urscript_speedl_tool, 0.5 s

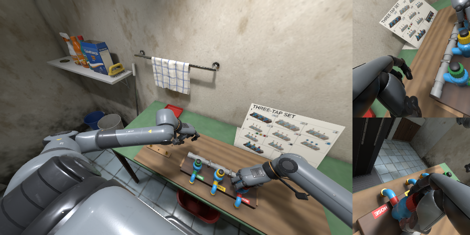R 305 597 169, 1 100 1, -100 1 1, 49, tips 16 14 124, 27 80 125, 6 79 125, -13 40 64. L 58 522 360, 0 100 0, -90 0 -43, 22, tips 17 -20 108, 26 -73 109, 6 -44 75, -13 -40 66. Base. Camera 701, 0 69 72, 100 0 0

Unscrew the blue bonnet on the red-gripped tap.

speedl(in_tool([0.002, -0.005, 0.000, 0.02, 0.01, 1.91]), a=5) # right
rq_move(125) # right
set_thumb([0.000, 0.000, 0.000]) # right
set_index([0.000, 0.000, 0.000]) # right
set_middle([0.000, 0.000, 0.000]) # right
set_ring([0.000, 0.001, 0.002]) # right
speedl(in_tool([0.000, 0.000, 0.000, 0.00, 0.00, 0.00]), a=5) # left
rq_move(197) # left
set_thumb([0.000, 0.000, 0.000]) # left
set_index([0.000, 0.000, 0.000]) # left
set_middle([0.000, 0.000, 0.000]) # left
set_ring([0.000, 0.000, 0.000]) # left
set_base([0.000, 0.000, 0.000])
